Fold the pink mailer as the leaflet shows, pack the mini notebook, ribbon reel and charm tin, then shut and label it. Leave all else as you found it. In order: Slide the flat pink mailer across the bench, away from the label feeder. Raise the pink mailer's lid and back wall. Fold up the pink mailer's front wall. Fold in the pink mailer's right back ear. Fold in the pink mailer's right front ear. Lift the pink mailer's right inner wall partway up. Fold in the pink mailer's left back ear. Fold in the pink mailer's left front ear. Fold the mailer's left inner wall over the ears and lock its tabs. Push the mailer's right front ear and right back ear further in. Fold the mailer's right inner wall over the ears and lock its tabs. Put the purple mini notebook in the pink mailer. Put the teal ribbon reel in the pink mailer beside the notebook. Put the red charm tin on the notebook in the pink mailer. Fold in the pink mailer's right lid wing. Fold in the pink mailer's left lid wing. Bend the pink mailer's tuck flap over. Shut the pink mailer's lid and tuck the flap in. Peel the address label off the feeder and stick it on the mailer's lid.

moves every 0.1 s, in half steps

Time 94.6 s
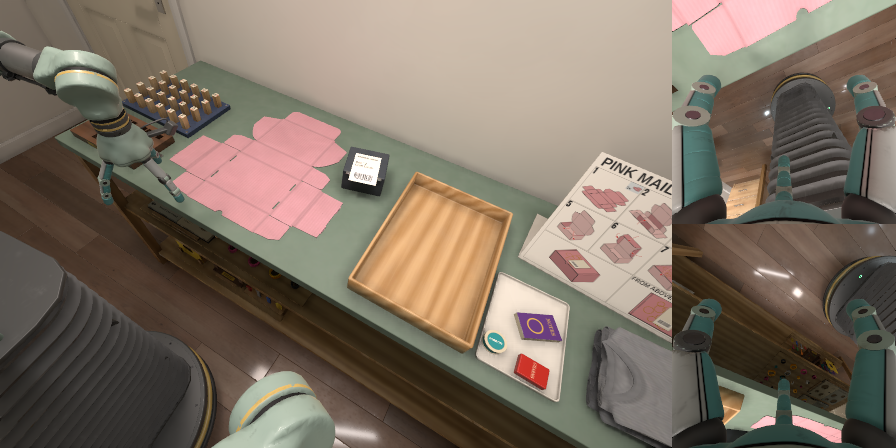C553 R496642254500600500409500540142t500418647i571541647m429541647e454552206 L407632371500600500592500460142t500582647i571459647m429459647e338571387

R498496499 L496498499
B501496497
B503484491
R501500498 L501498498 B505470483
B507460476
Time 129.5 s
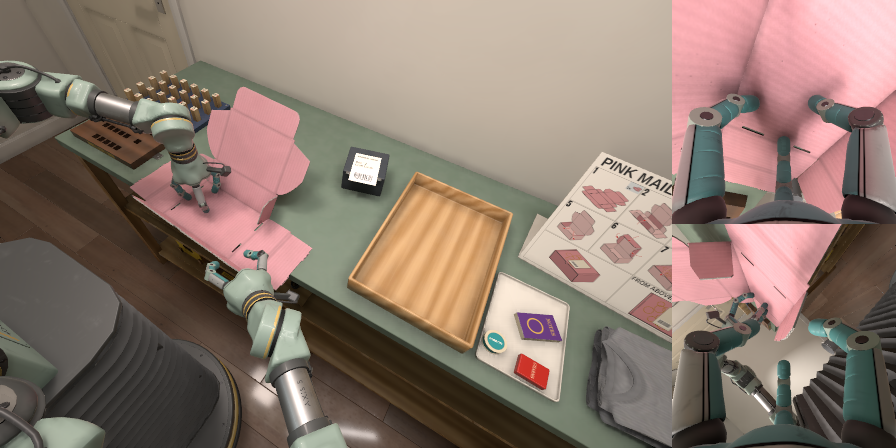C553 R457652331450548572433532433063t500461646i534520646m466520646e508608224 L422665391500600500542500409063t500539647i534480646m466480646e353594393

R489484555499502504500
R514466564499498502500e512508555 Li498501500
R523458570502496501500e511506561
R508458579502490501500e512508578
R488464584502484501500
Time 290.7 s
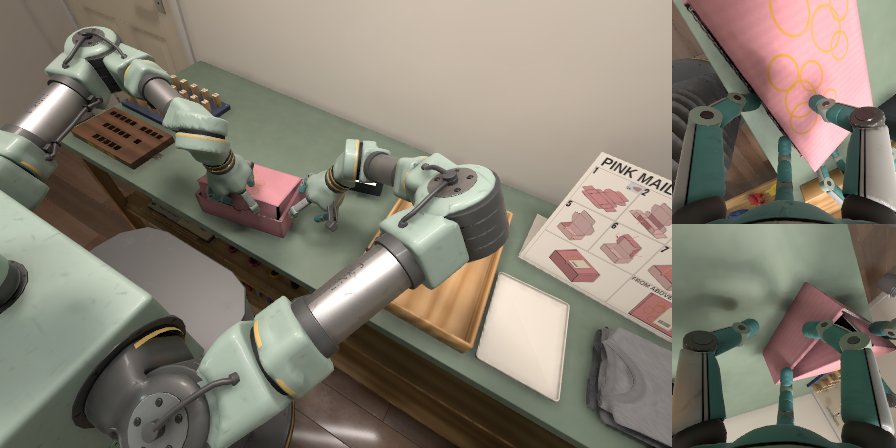C553 R493652375454587518418451529066t500461646i527515647m456530645e543568307 L456643375508597524530475592063t500540646i535482646m465481646e395580401

R492498492t500511500i495498500 L494518490473500507500i500498500
R494476490t500511500i496498500 L494518490480500507500m500499500
R508458484t500504500 L494518492
R529440483t500504500m510493500 L496520493
R551438480508492500500m510494500 L495520495
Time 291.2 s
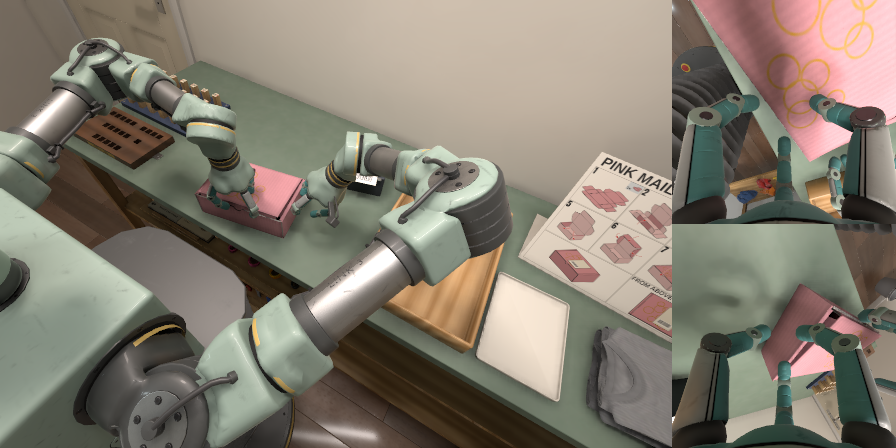C553 R494649374455588515417452530045t500474646i521512647m465521647e543564305 L455647373504599511531488594064t500541647i535480646m465480646e393585402

R564438484524486504500m510494500 L497520495
R574442495542478507500m510494500 L499514498t500498500
R578446508554474506500t500503499i496498498m502499499
R579454521565472499500t500501500i499500500m499500500 L499482496
R580458534572474492500i498499500m502499500 L496452493
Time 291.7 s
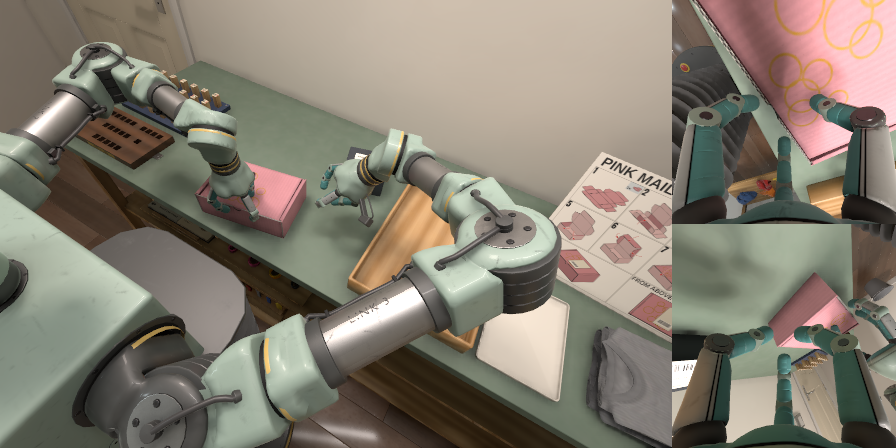C553 R507638373450582528417446509032t500477646i519511646m476514646e552568290 L455649373504599511530488595065t500541647i535480646m465480646e393587403

R580466542581476482500t500504499i495497498m508495498 L490436514495492495500
R578472548588478472500t500499500i501501500m500499500 L482436545491480487500
R575478551592482458500m501499501 L474450576485466479500t500501500
R570484556591486446500 L467458595482456473500
R558488548576492446500i502501501 L469468587484458475500
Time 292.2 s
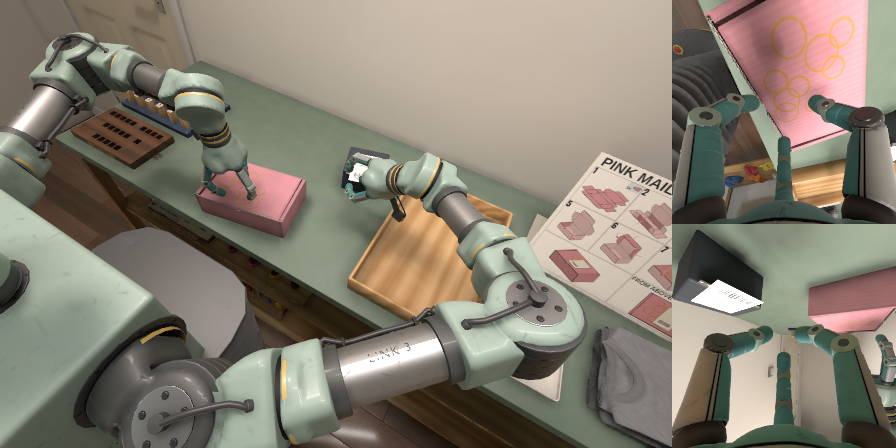C553 R524632384456562565410472466031t500477646i519512646m478512647e558581277 L453639381511599505516493599064t500540647i535480646m465480646e381584404

R540492536555498455500m501500500 L475478564489466480500
R525494523538500465500 L483484541491476487500
R518498517528502472500 L488490528494482490500
R515498514523502475500 L489490524494486490500
R513498514521502477500 L489492524494486490500
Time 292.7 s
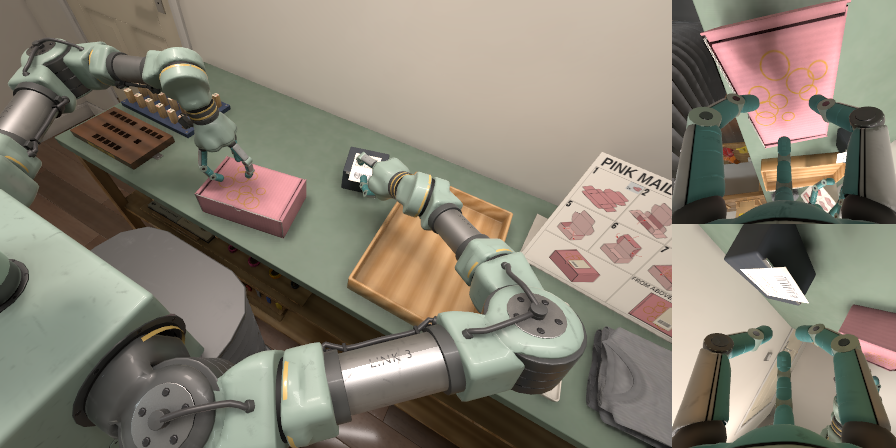C553 R531631391470549582408507462031t500476646i520512647m479512647e559583275 L449636391521598501497499600064t500540647i535480646m465480646e369588404

R508500517521502477500 L489492524494486490500
R508500517521502477500 L489492524496486493500
R509498515522502473500e464410557 L490492522496486493500
R515496514521504468500e465424555 L489494518496488493500
R519496513519506466500e474454545 L490494516494488492500
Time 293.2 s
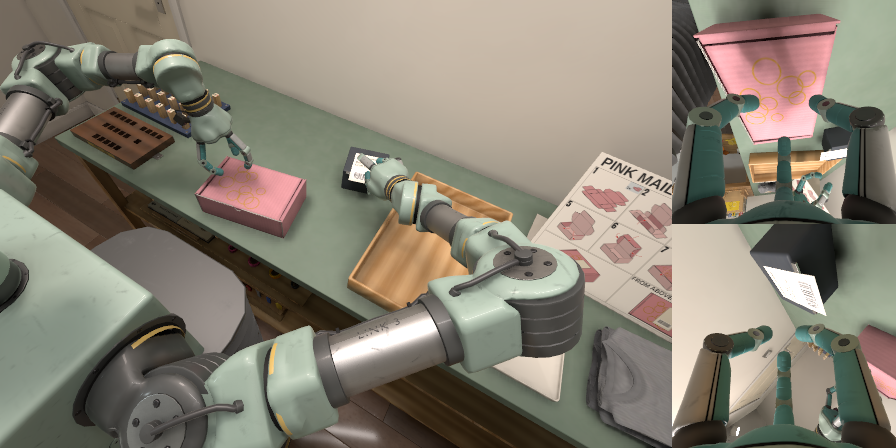C553 R534631395478541588411528465031t500476646i520512647m479512647e554569282 L448634396526596500488503599064t500540647i535480646m465480646e363590403

R523498514520508464500e482480537 L490494516494488492500
R521500516520508464500e489500532 L492494516496486493500
R520502518520510464500e495514528 L492496516496486493500
R521504524522512450500e494522538 L493496513498490493500
R529506532527518429500e487528557 L494496507497494495500
